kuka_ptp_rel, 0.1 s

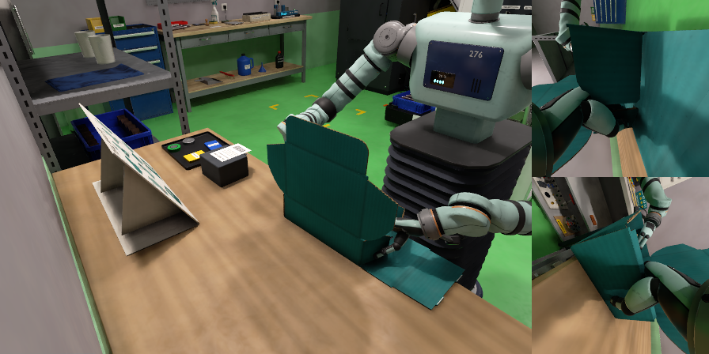R joints 32 33 -23 92 89 -72 -54, 525 -131 828, 44 11 -89, -4 99 10, 6, tips 11 32 102, 17 50 104, 4 51 104. L joints 21 27 -21 99 69 -49 -66, 531 119 822, 71 -9 -70, -4 98 -17, 0, tips 10 -33 103, 18 -40 104, 4 -45 105. Torso joints 252. Base. Camera 1024 427 1355, -48 -71 -52, -81 58 -4

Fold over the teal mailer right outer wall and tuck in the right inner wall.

R: PTP_REL {A1 0.60, A2 0.15, A3 -0.86, A4 0.33, A5 -1.41, A6 -0.68, A7 1.58}
R: GRIP(0.0)
R: SET_thumb({thumb_x 0.0, thumb_y -3.4, thumb_z 2.5})
R: SET_index({index_x 0.1, index_y 2.3, index_z 1.3})
R: SET_middle({middle_x -0.2, middle_y 1.0, middle_z 0.4})
L: PTP_REL {A1 0.06, A2 0.01, A3 0.00, A4 -0.08, A5 0.07, A6 0.02, A7 -0.05}
L: SET_thumb({thumb_x -0.7, thumb_y 3.0, thumb_z 2.5})
L: SET_index({index_x 0.4, index_y -2.0, index_z 1.5})
L: SET_middle({middle_x 0.0, middle_y -1.1, middle_z 0.9})
